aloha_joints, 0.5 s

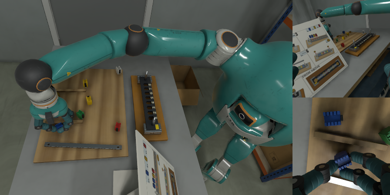R joints 106 66 -67 46 -91 95 30, 648 -433 890, 0 -1 -100, -90 43 -1, 8, tips 0 -13 144, 12 21 147, -12 5 142. L joints 47 50 23 124 -63 77 -132, 419 159 1069, 15 -97 -20, -96 -9 -28, 126, tips 0 75 145, 12 -74 147, -12 -74 147. Torso joints 377. Base. Camera 716 -93 1439, -53 -34 -78, -68 72 15
[0.827, 0.878, 0.394, 2.156, -1.103, 1.347, -2.302, 1.00, 0.000, 0.075, 0.145, 0.012, -0.074, 0.147, -0.012, -0.074, 0.147, 1.847, 1.144, -1.169, 0.807, -1.587, 1.659, 0.523, 0.07, 0.000, -0.013, 0.144, 0.012, 0.021, 0.147, -0.012, 0.005, 0.142, 0.377, 0.000, 0.000, 0.000]

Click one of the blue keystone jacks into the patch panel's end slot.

[0.827, 0.878, 0.394, 2.156, -1.104, 1.347, -2.302, 1.00, 0.000, 0.075, 0.145, 0.012, -0.074, 0.147, -0.012, -0.074, 0.147, 1.950, 1.170, -1.163, 0.824, -1.589, 1.776, 0.452, 0.00, 0.000, -0.001, 0.138, 0.012, 0.000, 0.140, -0.012, 0.004, 0.142, 0.378, 0.000, 0.000, 0.000]
